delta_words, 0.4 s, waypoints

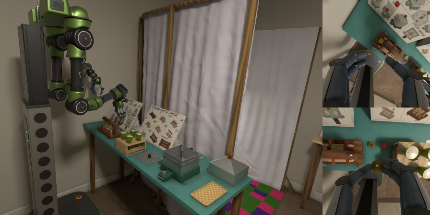R -294 428 1428, 16 98 13, 74 -3 -67, 19, tips 0 -18 144, 12 19 147, -12 18 146. L -549 295 1664, 10 99 12, 97 -7 -25, 41, tips 0 29 145, 12 -29 147, -12 -28 146. Base. Camera 1436, 1 23 97, 100 -6 0

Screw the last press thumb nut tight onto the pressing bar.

R left 55 down 31 away 78 tipaway 2 ccw 22 tipright 1 close 15t500521491i500479492m500484494 L right 0 close 1t500500500i500500500m500500500 B500500500
